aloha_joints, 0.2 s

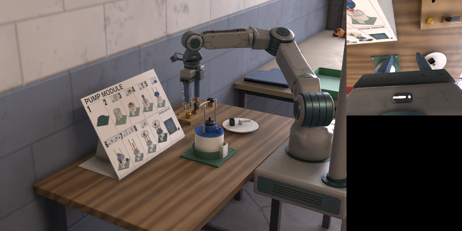R joints -126 -67 -84 101 -66 91 48, 551 -22 166, -1 0 -100, 1 -100 0, 64. Torso joints 530. Base. Camera -380 1515 808, 51 -77 -37, -83 -55 -1
[-2.200, -1.175, -1.472, 1.768, -1.159, 1.592, 0.835, 0.58, 0.530, 0.000, 0.000, 0.000]

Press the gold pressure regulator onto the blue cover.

[-2.199, -1.187, -1.577, 1.669, -1.194, 1.538, 0.712, 0.52, 0.529, 0.000, 0.000, 0.000]
